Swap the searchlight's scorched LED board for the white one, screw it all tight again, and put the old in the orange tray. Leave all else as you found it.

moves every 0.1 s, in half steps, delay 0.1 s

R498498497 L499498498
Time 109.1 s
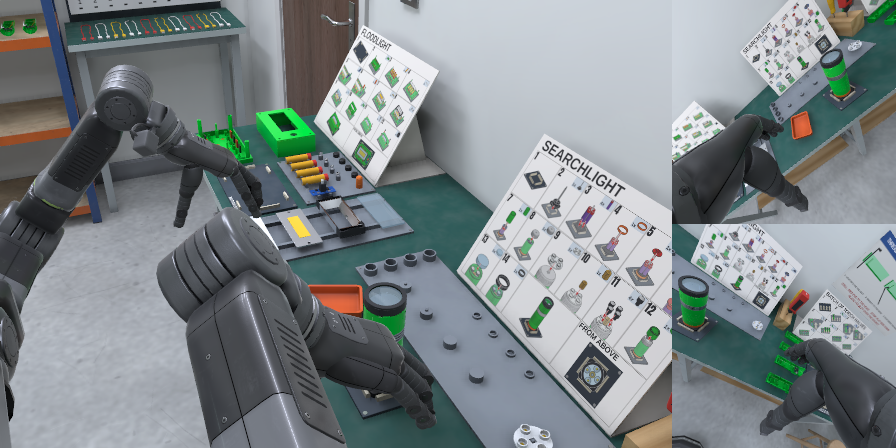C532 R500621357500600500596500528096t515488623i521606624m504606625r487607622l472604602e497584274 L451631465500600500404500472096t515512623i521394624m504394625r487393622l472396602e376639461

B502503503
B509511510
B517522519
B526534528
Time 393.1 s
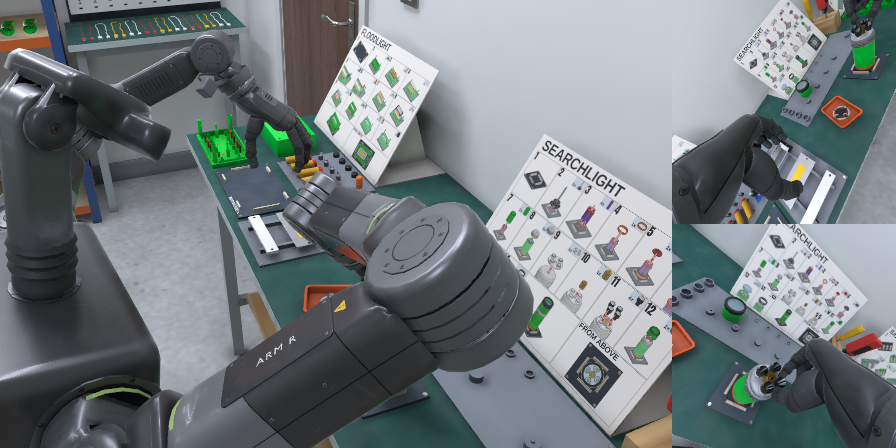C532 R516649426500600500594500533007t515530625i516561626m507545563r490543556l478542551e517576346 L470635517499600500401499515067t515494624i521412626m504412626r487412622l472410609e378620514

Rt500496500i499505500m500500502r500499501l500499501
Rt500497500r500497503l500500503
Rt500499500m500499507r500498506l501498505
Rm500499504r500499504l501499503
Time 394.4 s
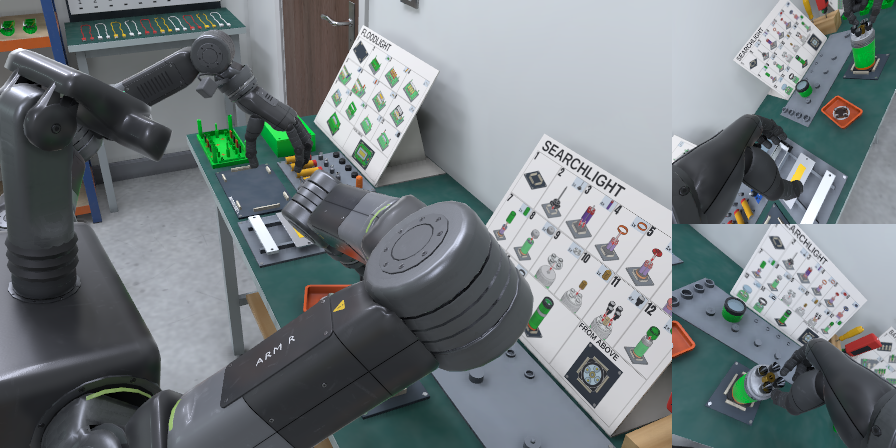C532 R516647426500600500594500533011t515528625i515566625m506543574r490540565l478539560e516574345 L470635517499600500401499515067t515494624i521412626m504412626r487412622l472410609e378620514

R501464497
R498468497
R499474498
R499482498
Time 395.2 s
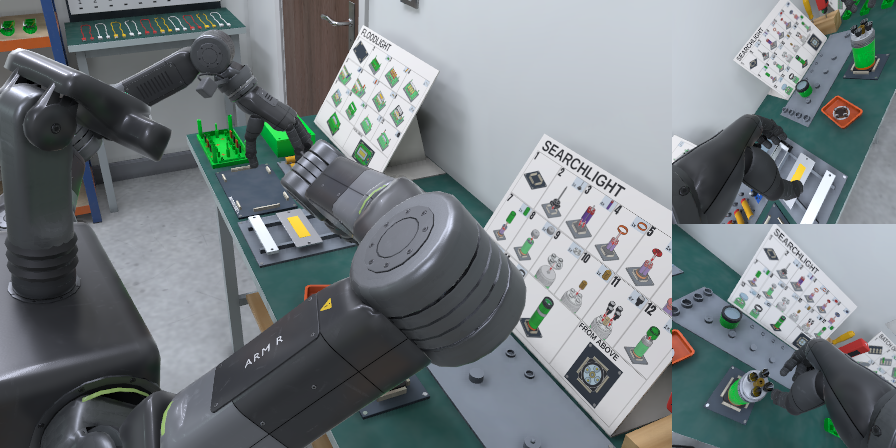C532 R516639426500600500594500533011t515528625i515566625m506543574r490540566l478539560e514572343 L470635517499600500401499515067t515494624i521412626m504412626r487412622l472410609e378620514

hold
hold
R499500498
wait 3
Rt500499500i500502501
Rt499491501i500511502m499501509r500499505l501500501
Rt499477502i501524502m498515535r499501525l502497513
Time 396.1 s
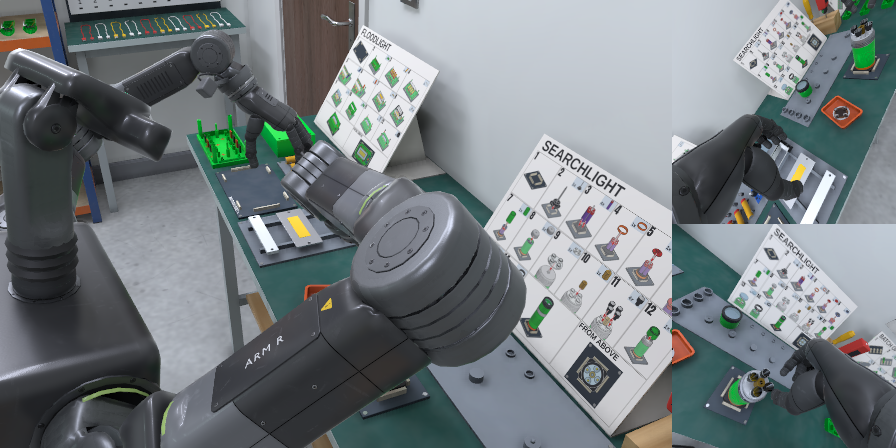C532 R516639427500600500594500533013t515527625i515567626m506543574r490540566l478539560e515572343 L470635517499600500401499515067t515494624i521412626m504412626r487412622l472410609e378620514

Rt500466500i504533499m498537548r496527550l499509538
Rt501469497i504527497m499558539r497558550l495542547
Ri505516496m500544517r498559530l491567528
Rm500530502r501537508l492553507
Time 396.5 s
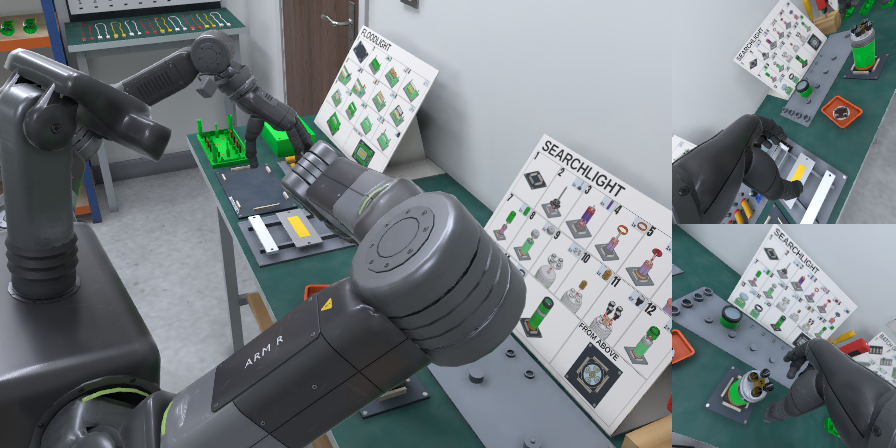C532 R516639427500600500594500533086t515493625i519602625m504587625r487577622l476560607e515572343 L470635517499600500401499515067t515494624i521412626m504412626r487412622l472410609e378620514

Rr501518498l499526494
Rm500507500r500510498l500509496
Rl501505497
hold
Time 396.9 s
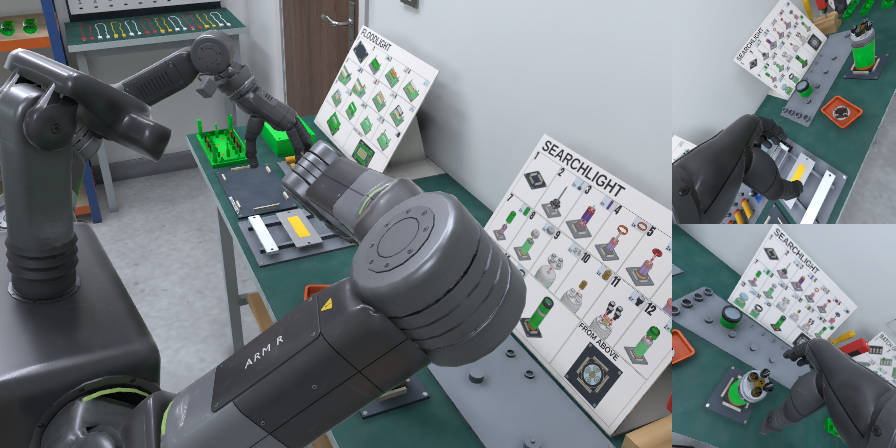C532 R516639427500600500594500533096t515488623i521601626m504606625r488605622l472603603e515572343 L470635517499600500401499515067t515494624i521412626m504412626r487412622l472410609e378620514

hold
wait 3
R514498489t500506501i500501500m500498500r500498500l500498501 Lt500501500i500498500m500499500r500498500l500498499
R532496480503500501500t500512501i500496500m500493500r500492500l500494503
R547496474516494511500t499516501i500491500m500488500r500488500l500490505
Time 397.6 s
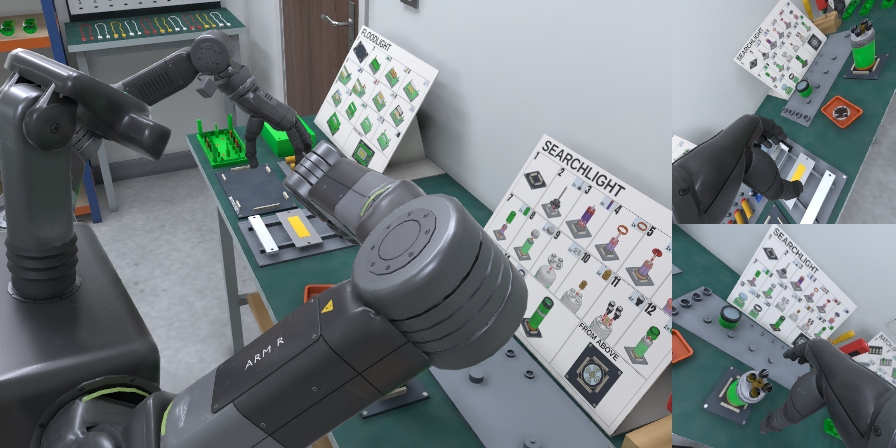C532 R519639425500600500594500533093t516494624i521600626m504604625r487604622l473599605e516573341 L470635518499600500401500515068t515495624i521411626m504412626r487411622l473411609e378620514

R548498471530486522500i500490499m500488500r500488500l500495502 L503498493t500501500m500499500
R543508471538480528500i500492499m500489500r500489500l500495502 L516500488
R537516475542478531500t500506500i501500500m500498500r500494500l500498501e527584390 L532506480
R526524482543478532500t500501500i500498500m500496500 L548510475500502500500
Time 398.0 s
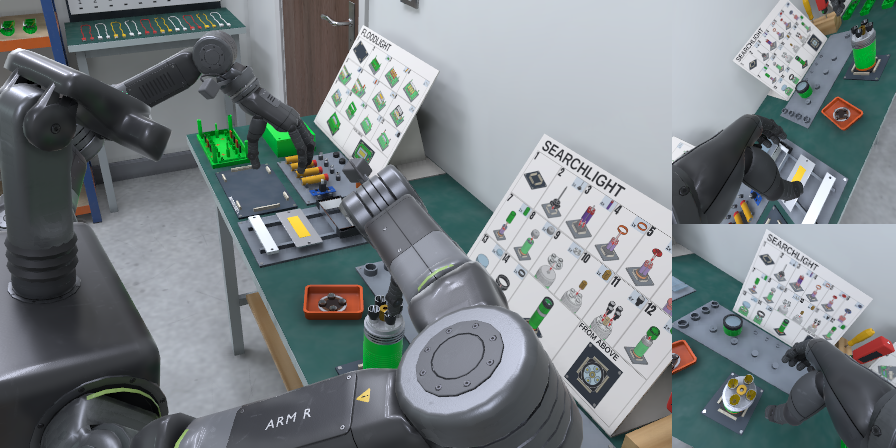C532 R526640422484597519590507543070t515505624i521590625m504591625r487591622l472592608e521583325 L472636516499600500401499515069t515495624i521411626m504411626r487410622l473412609e379620514

R519528486543478532500r500499500 L557514470
R513532490543478532500t500498500 L573518463502504499500
R508532490543478532500i500499500 L587520454502506499500
R503534493544480534500 L597522448499508498500e589496500
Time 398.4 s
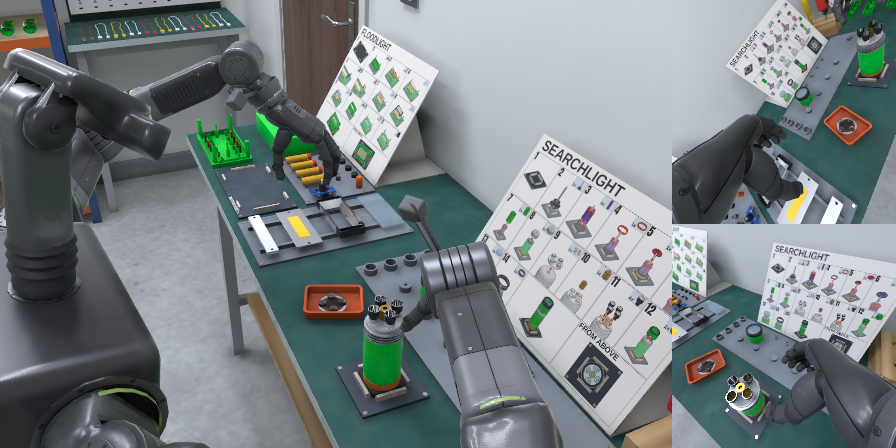C532 R529646420455578543578511562068t515506624i521588625m504589625r487589622l472591609e524605305 L487640509499600500402499518070t515495624i521411626m504411626r487410622l473412609e393620516

R501534497541480533500 L597522448499506498500
R495536503541478533500 L598522450502506499500
R491532508542480531500 L595522452502506499500
R485530509538482528500 L588522456502508499500
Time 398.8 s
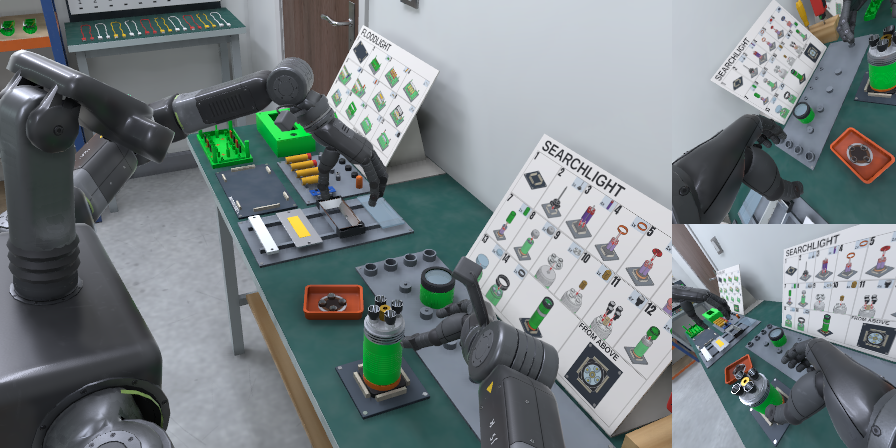C532 R528652421433551553566508575068t515506624i521588625m504589625r487589622l472591609e525623301 L508645499499600500403499523070t515495624i521411626m504411626r487410622l473412609e411620514

R481526511534484526500 L578518459499506498500
R473522517530484522500e498592520 L577518460499506498500
R460522527524490516500e497580523 L583520456499506498500
R451518532515494510500e497562523 L593524453501506497500
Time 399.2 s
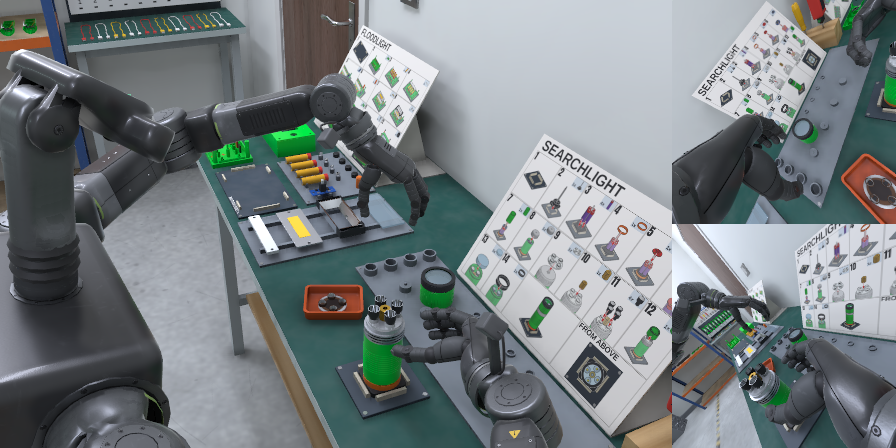C532 R524656424422531554557502582068t515506624i521588625m504589625r487589622l472591609e525637302 L522649492499600499404499527070t515495624i521411626m504411626r487410622l473412609e423621510

R454514528e498542520 L595532452502506499500
R469506519e499526514 L582540457502506499500
R478504511e499516510 L554554469
R488502507e500512507 L527560486501504497500
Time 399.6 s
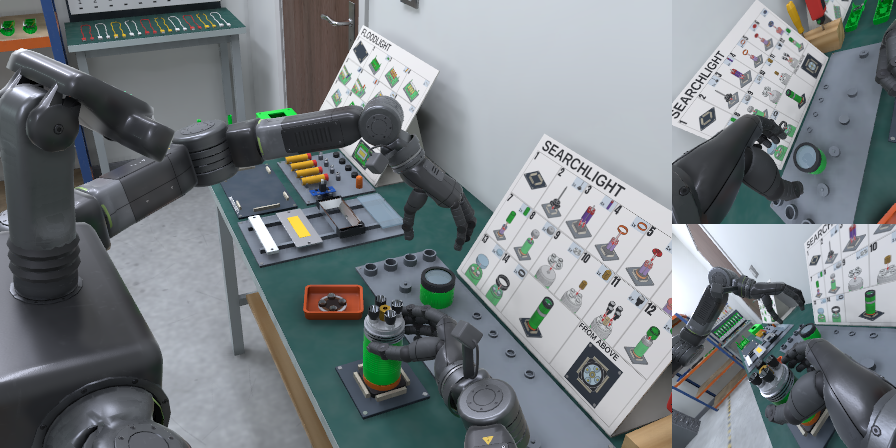C532 R516659429420526554556500583068t515506624i521588625m504589625r487589622l472591609e524647306 L541658482499600500405499531070t515495624i521411626m504411626r487410622l473412609e443623499

R491500505 L508546498
L498534501
L497518499
L497510499
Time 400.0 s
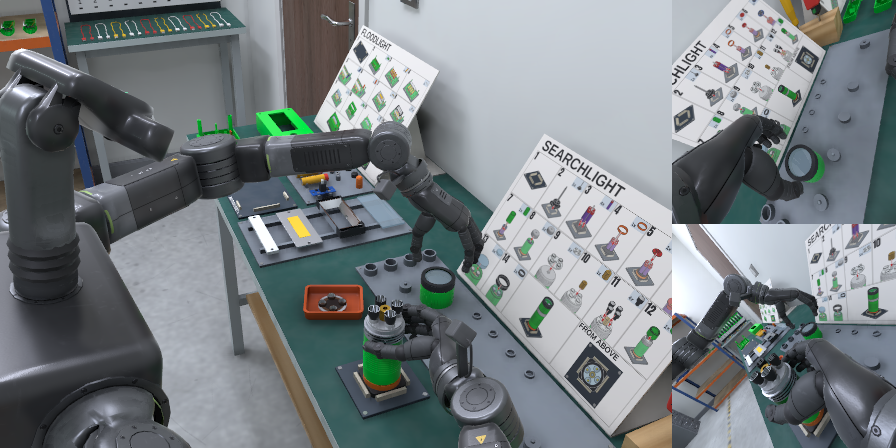C532 R515659430420526554556500583068t515506624i521588625m504589625r487589622l472591609e524648307 L543666482500600500405500532070t515495624i521411626m504411626r487410622l473412609e444628499

hold
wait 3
L497498502
R496496500 L495498503
R497496502 L495496503
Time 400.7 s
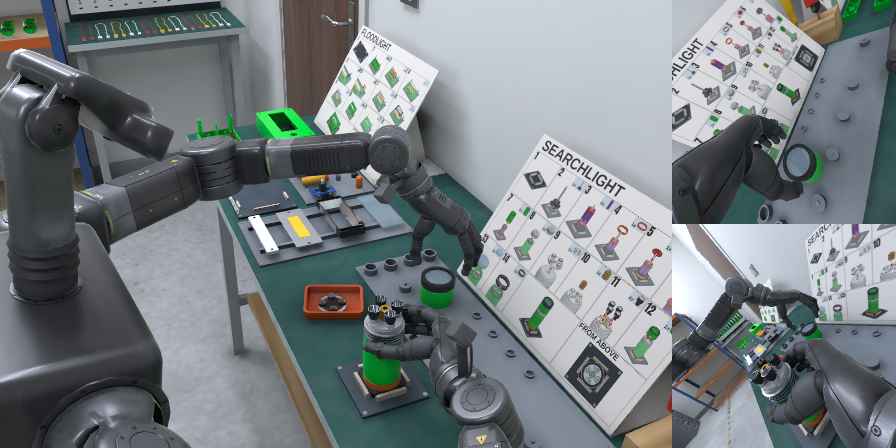C532 R515659430420526554556500583068t515506624i521588625m504589625r487589622l472591609e524647307 L543667482500600500405500532070t515495624i521411626m504411626r487410622l473412609e444628499

L497496502
hold
R497498499
L497498499
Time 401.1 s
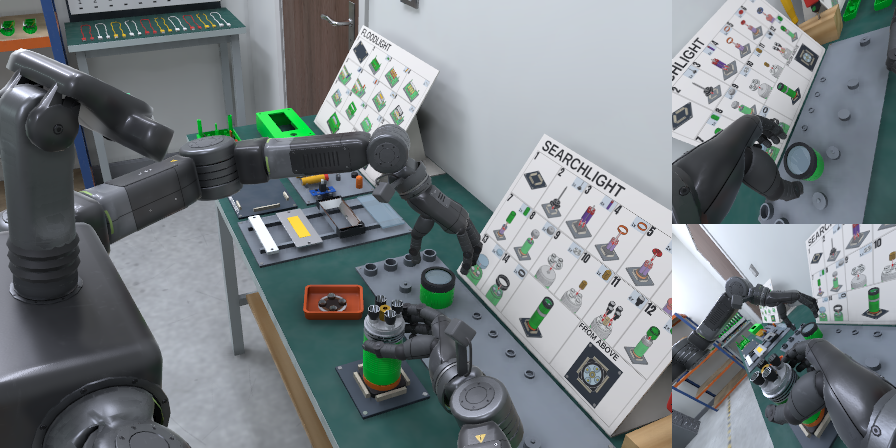C532 R515659430420526554556500583068t515506624i521588625m504589625r487589622l472591609e524647307 L543666482500600500405500532070t515495624i521411626m504411626r487410622l473412609e443628499

L496502498
L494516494
L495532491
L496542493e498516501
L496544498
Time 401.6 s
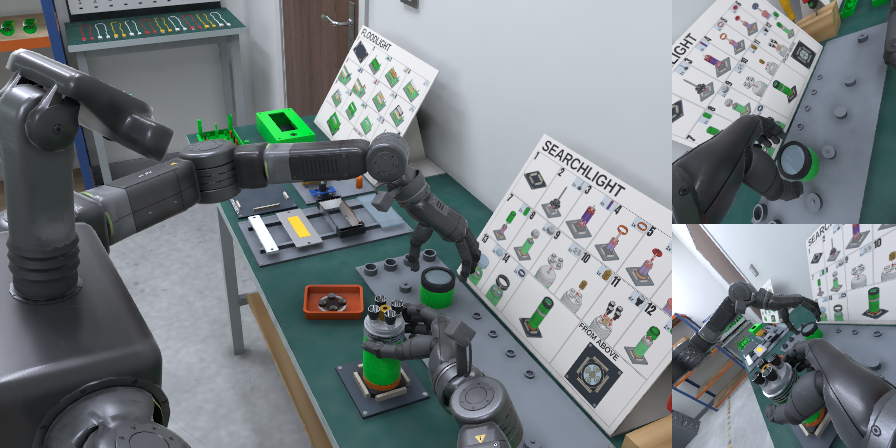C532 R515659430420526554556500583068t515506624i521588625m504589625r487589622l472591609e524647307 L542671481500600500405500532070t515495624i521411626m504411626r487410622l473412609e443630499

L497534499
L497526499t500496500i500503500m500504500r500504500l499501500
L497516499t500491500i500508500m500509500r500510500l499507500
L497510499t500489500i500511500m500511500r500511500l499508500
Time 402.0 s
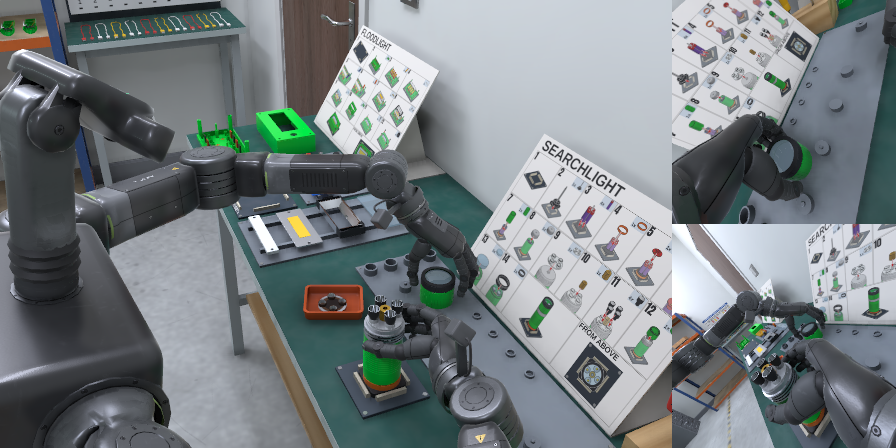C532 R515659430420526554556500583068t515506624i521588625m504589625r487589622l472591609e524647307 L542678481500600500405500532066t515494624i521412626m504413626r487412622l473414610e442633499

Lt500498500i500501500m500501500r500505500l500502499
Lt501485498i500506499m500502499r500502500l500499499
Lt502466492i500516498m500507498
Lt504451483i499526495m500513497
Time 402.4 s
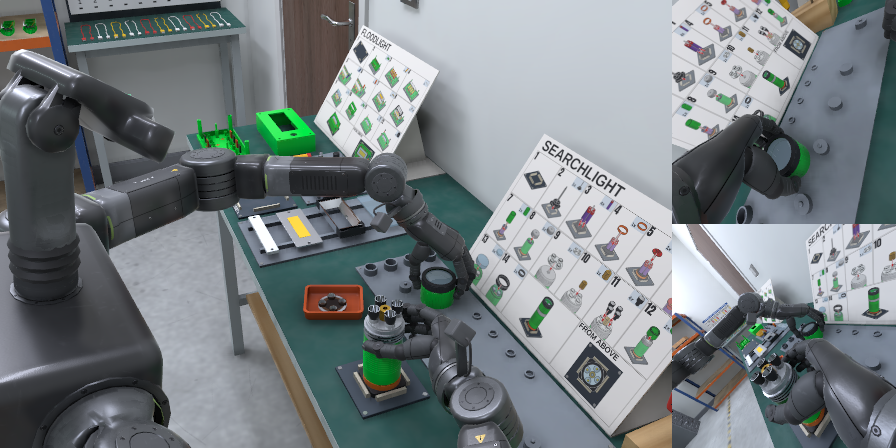C532 R515659430420526554556500583068t515506624i521588625m504589625r487589622l472591609e524647307 L542679481500600500405500532053t515485624i521417625m504418625r487420622l473418609e442634499

Lt504455484i499527495m500514497
Lt505454483i499531493m501518496r500503500l500504500
Lt505458485i499530494r500505500l500505500
L498490501t504464489i499524496m501515497
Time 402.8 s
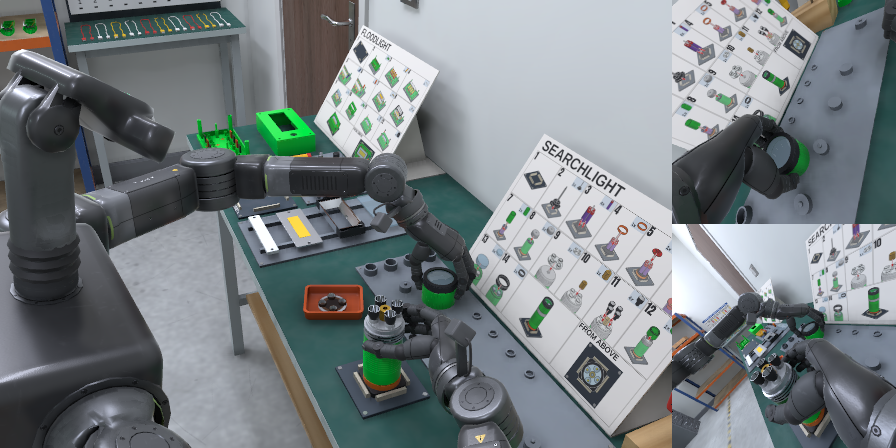C532 R515659430420526554556500583068t515506624i521588625m504589625r487589622l472591609e524647307 L542679481500600500405500532051t515483624i522417625m504418625r487423622l472421609e442634499

L498478501t503471493i499520497m501511498
L497462499t502479496i499515498m501509498
L497450499t501486498i499512499m501507499
L497432499500498500500t500489499i499509500m500506500
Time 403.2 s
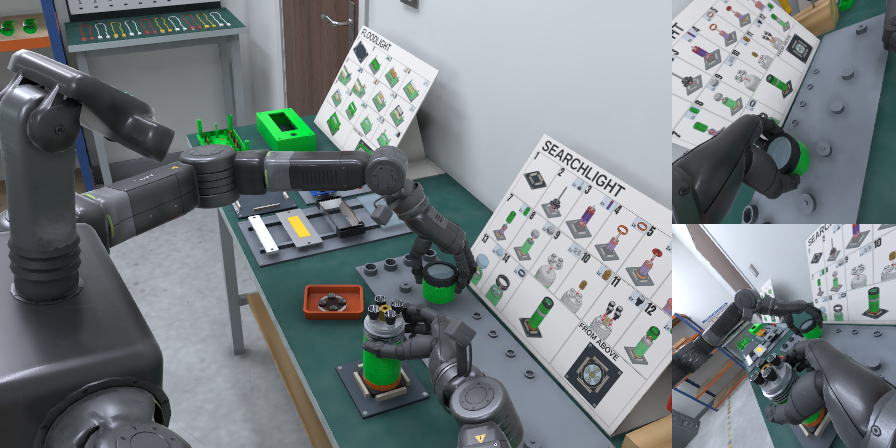C532 R515659430420526554556500583068t515506624i521588625m504589625r487589622l472591609e524647307 L542674481500600500405500532052t516485624i522417625m504418625r487425622l472423609e442632499

L496412498500496500500i499510499m500506499
L491398485500476500500t501482497i499513499m500508499e497438502
L481394469500450500500t502471494i499518498m501510498
L471408452500428500500t503463490i499521497m501511498
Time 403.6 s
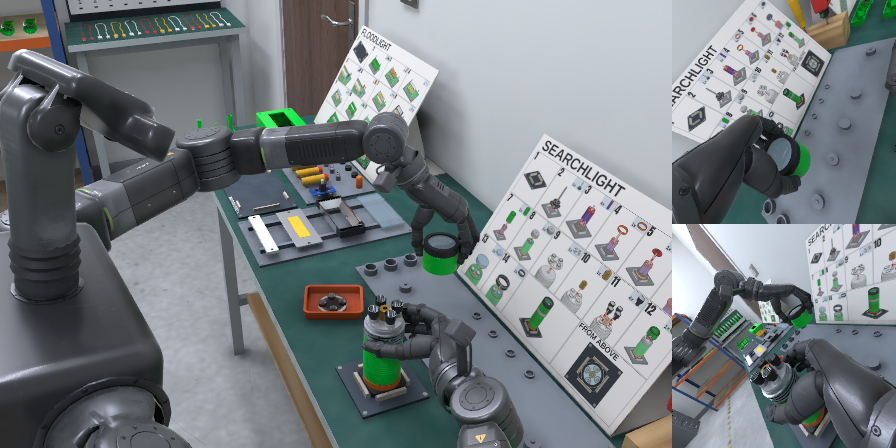C532 R515659430420526554556500583068t515506624i521588625m504589625r487589622l472591609e524647307 L540654478500600500401500516052t515486624i521418625m504420625r487425622l472423609e442620500

L465432442500420500500t503462489e506458491
L461450432498414501500t503464490i499522496m501512497l500501500e520462479
L459462429498410501500t502467491i499522496
L455462422500404500500t502470492i499519497m501512497e547436443
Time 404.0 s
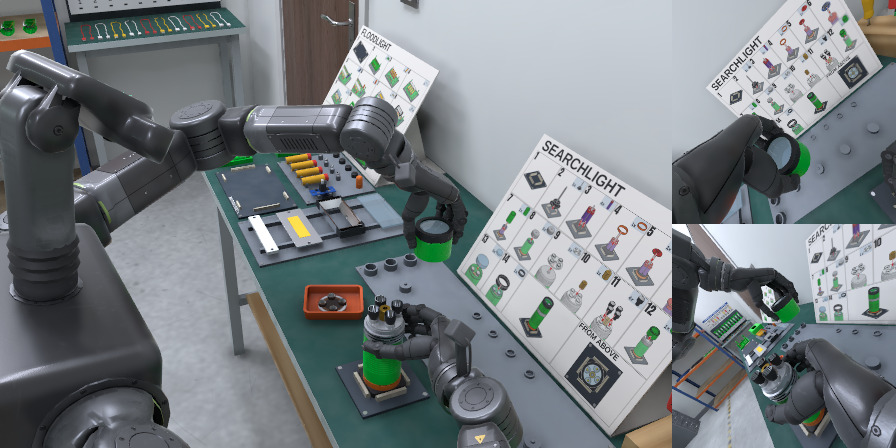C532 R515659430420526554556500583068t515506624i521588625m504589625r487589622l472591609e524647307 L533643466500600500409500458051t515485624i522418626m504419626r487425622l472424609e444610497

L455470422500402500500t502474494i499517498m501510498e557440428
L455470422501400502500t501478496i498514498m501508498e557424409
L455472422499400503500t501481497i498512499e549412393
L453470419499400503500t501483498m500507499e537402379
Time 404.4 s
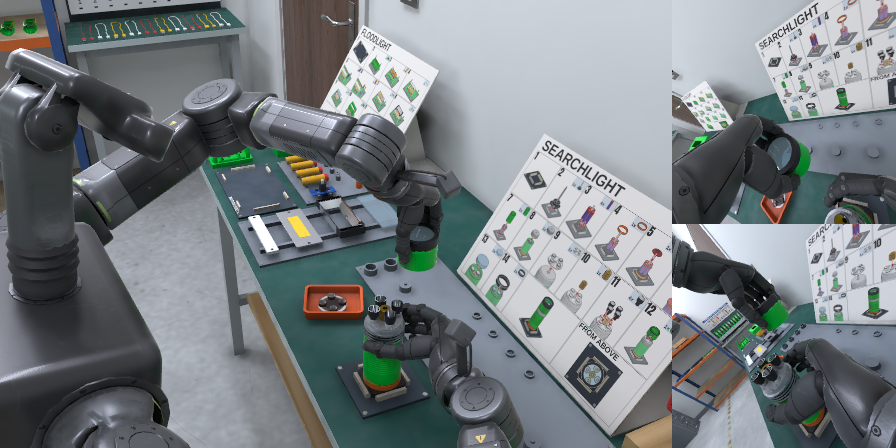C532 R515659430420526554556500583068t515506624i521588625m504589625r487589622l472591609e524647307 L525637450501600500456500410052t515486624i521417625m504419625r487425622l472424609e454595480

L448472415498400501500t501482497i499513499e531414371
R498496501500500500500 L450480418498408501500t501477496i499515498m501508499e524438382
L458504432499424503500t502469493i500519497m501510498e519470409
L468524451499442503500t502466492i500520497m501511498e518494437
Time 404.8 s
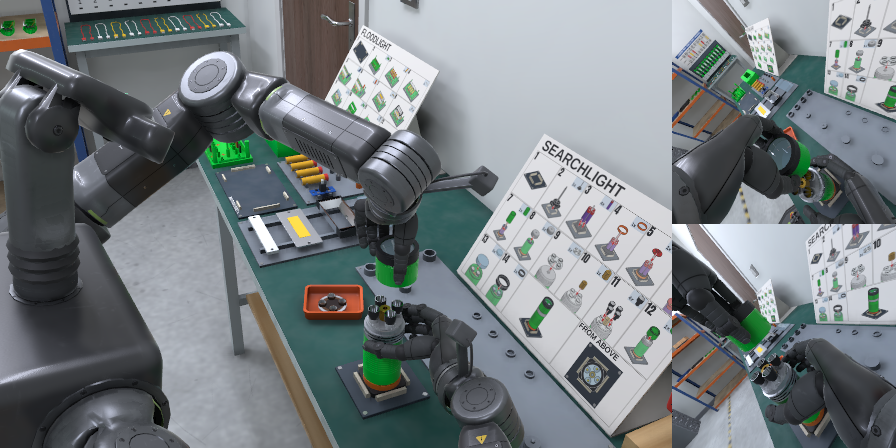C532 R515659429420526554556500583068t515506624i521588625m504589625r487589622l472591609e524647307 L516634434501600500517500401052t515486624i521418625m504419626r487425622l472424609e459582459

L483534475499462503500e518510464
L493528492498478501500t502468492
L497518499t503470493i498519497
L497506499497496499500t502473494i498516498m501510498
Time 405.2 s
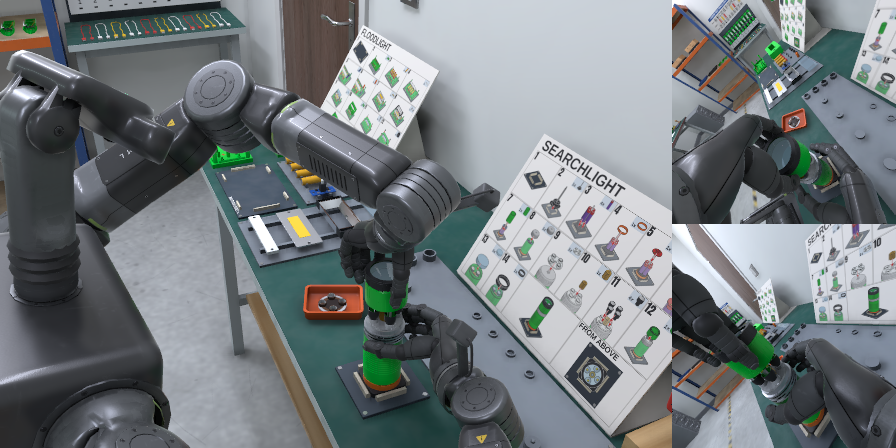C532 R515659430420526554556500583068t515506624i521588625m504589625r487589622l472591609e524648307 L514640431500600500535500406052t515485624i522418625m504419626r487425622l472424609e462584454

Lt502475495i498515498m501509498
Lt502477495i499514498
L498498501500500500500t502477496i499515498
hold
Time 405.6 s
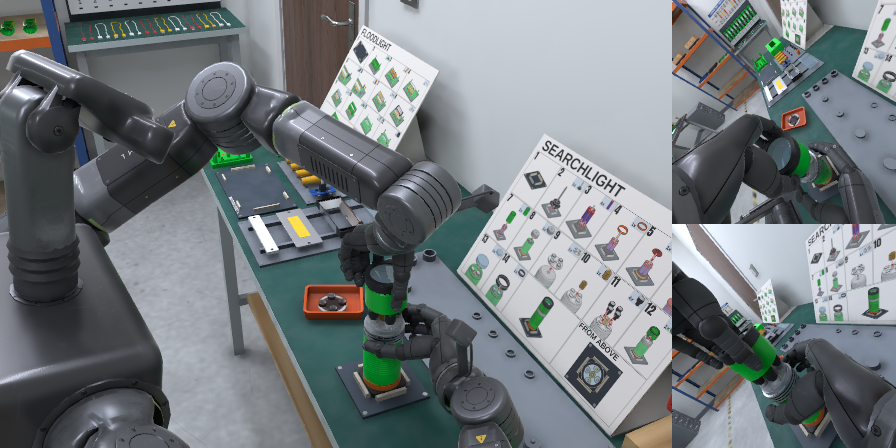C532 R515659430420526554556500583068t515506624i521588625m504589625r487589622l472591609e524648307 L514641431500600500536500407052t516486624i521418625m504419626r487425622l472424609e462584454

Lt501475495i499516498
L495502499
L494504494t501473494i499517498
L495508496m501510498
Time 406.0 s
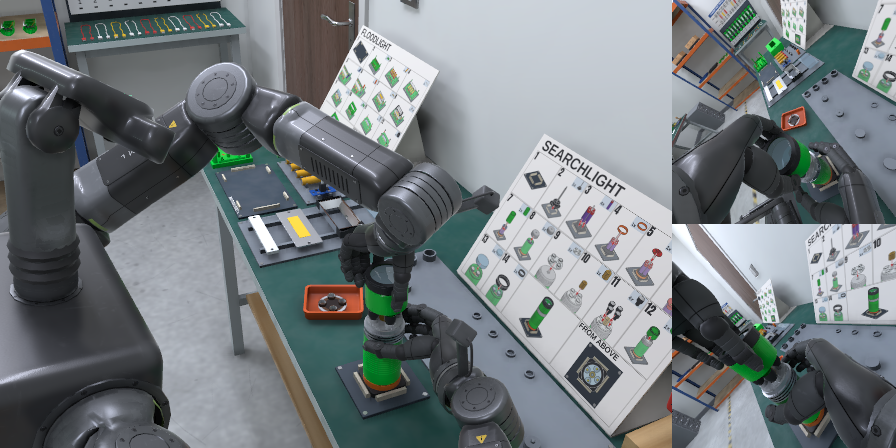C532 R515659430420526554556500583068t515506624i521588625m504589625r487589622l472591609e524648307 L514641431500600500536500407052t516486624i521418625m504419626r487425622l472424609e462584454

L496508498
L498510501
L498508501e508514502
L497510502e509516504
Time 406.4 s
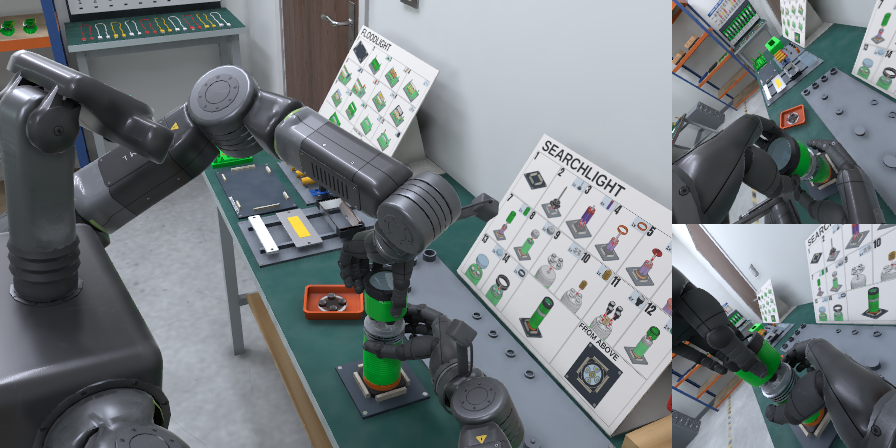C532 R515659430420526554556500583068t515506624i521588625m504589625r487589622l472591609e524648307 L514644430500600500536500407052t515485624i521418625m504419626r487425622l472424609e463586455

L497508502e509516504
L497510502e505510501
L496510500
L496510500
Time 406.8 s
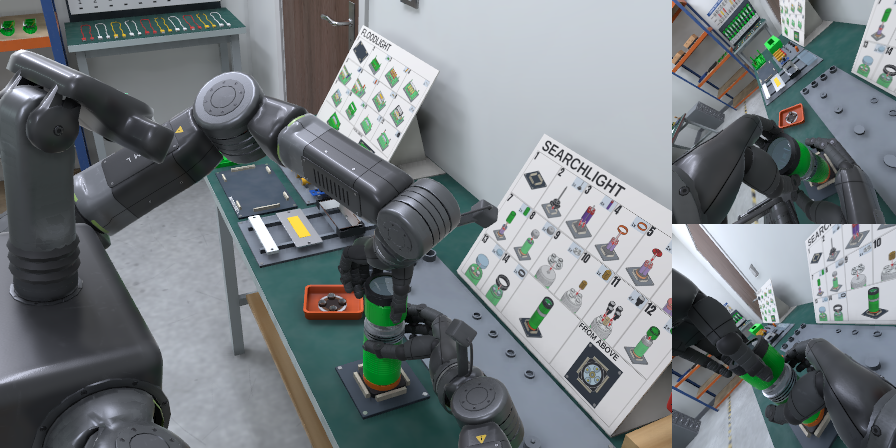C532 R515659430420526554556500583068t515506624i521588625m504589625r487589622l472591609e524648307 L514646430500600500536500407052t515485624i521418625m504419626r487425622l472424609e464588456

L497506499
L498506501
L498508501e507514503
L497508502e508516505
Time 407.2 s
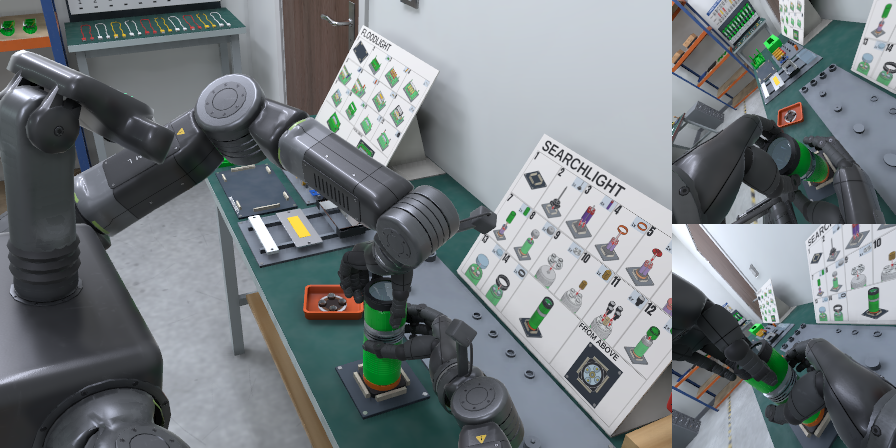C532 R515659430420526554556500583068t515506624i521588625m504589625r487589622l472591609e524648307 L514648430500600500536500407052t515485624i521418625m504419626r487425622l472424609e464589456

L497506502e505512504
L498498501e501500497
Le502502496
hold
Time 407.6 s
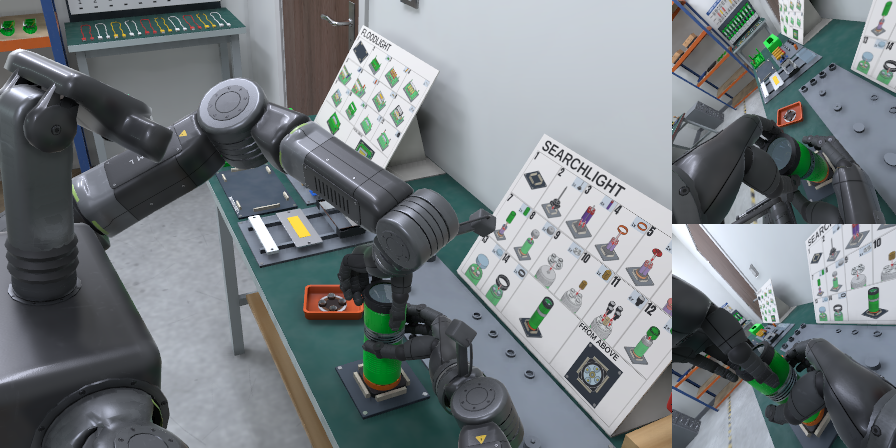C532 R515659430420526554556500583068t515506624i521588625m504589625r487589622l472591609e524647307 L514649430500600500536500407052t515486624i521418625m504420625r487425622l472424609e465590457

hold
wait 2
Rt500502500i500498500m500498500r500498500l500498500
Rt500507500i500492500m500493500r500493500l500493501
Rt500512500i500488500m500488500r500488500l500488500
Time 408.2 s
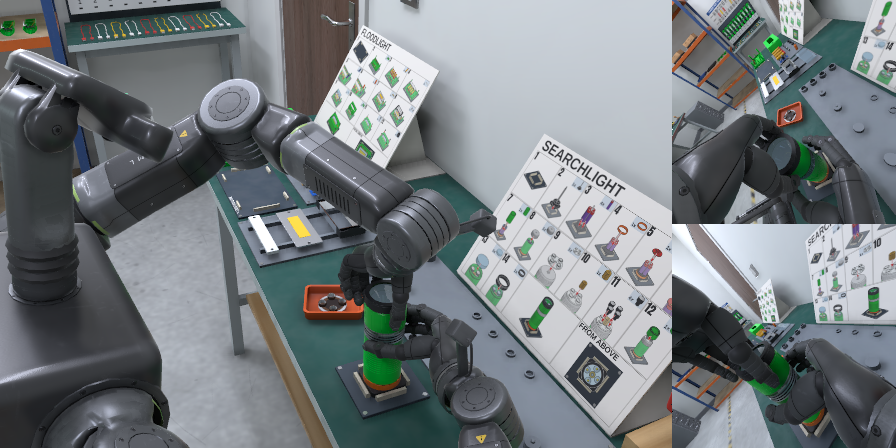C532 R515659430420526554556500583063t515508624i521586625m504586625r487587622l473588609e524647307 L514649430500600500536500407052t515486624i521418625m504420625r487425622l472424609e465590456

Rt500512500i500488500m500488500r500488500l500488500
Rt500511500i500501500m500488500r500488500l500490500
Rt501514498i500493499m500498499r500499500l500499500
Rt503534492i500483497m500494497r500496499l500502500
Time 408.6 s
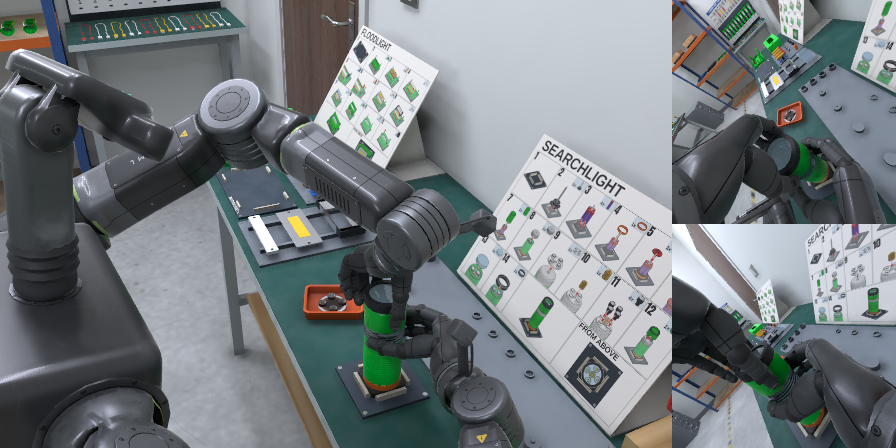C532 R515659430420526554556500583053t515512625i521582625m504579626r487578622l473575609e524647307 L514649430500600500536500407052t515486624i521418625m504419625r487425622l472424609e465590456

Rt505550482i499473494m500488496r501493498
Ri499472494m500486496r501493499
Rt505549481i499469493m500483496l500498500
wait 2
L496498500500502500500
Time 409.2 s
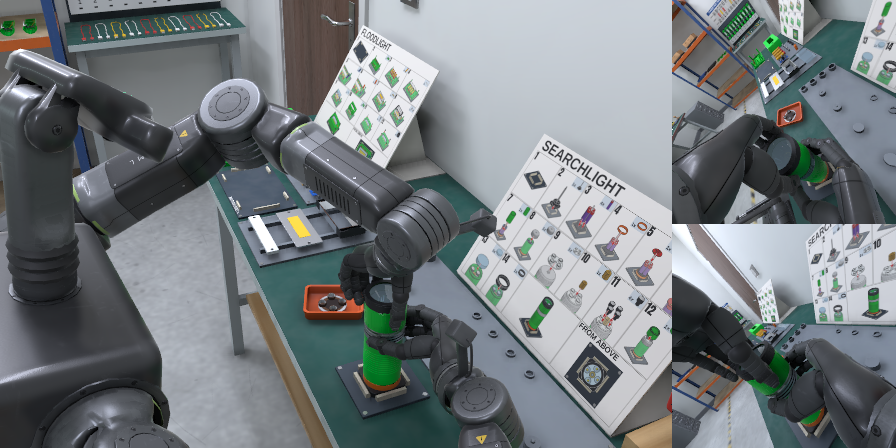C532 R515659430420526554556500583050t515515625i521582625m504580625r488579622l472576609e524648307 L514649430500600500536500407052t515486624i521418625m504419625r487425622l472424609e465590457

L497498502500538500500e495502519
L496498505500584500500
R498500501 L496498505500616500500
R497504499 L498498504500624500500
